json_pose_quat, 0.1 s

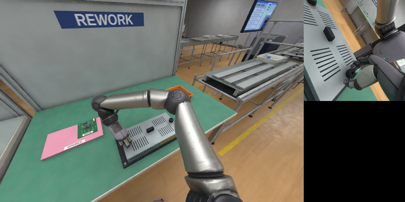R 402 -46 866, 0 0 -100, -96 -29 0, 33, tips 13 16 104, 20 62 105, 5 62 105, -9 34 56. Base. Camera 126 -40 1306, 68 -36 -63, -47 -88 0
{"arm": {"position": [0.402, -0.046, 0.866], "rotation": [0.000, 0.804, -0.594, -0.003], "gripper": 0.033, "thumb": [0.013, 0.016, 0.104], "index": [0.020, 0.062, 0.105], "middle": [0.005, 0.062, 0.105], "ring": [-0.009, 0.034, 0.056]}, "base": [0.000, 0.000, 0.000]}

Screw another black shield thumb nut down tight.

{"arm": {"position": [0.403, -0.047, 0.865], "rotation": [-0.001, 0.806, -0.592, 0.000], "middle": [0.005, 0.063, 0.105], "ring": [-0.009, 0.034, 0.055]}}
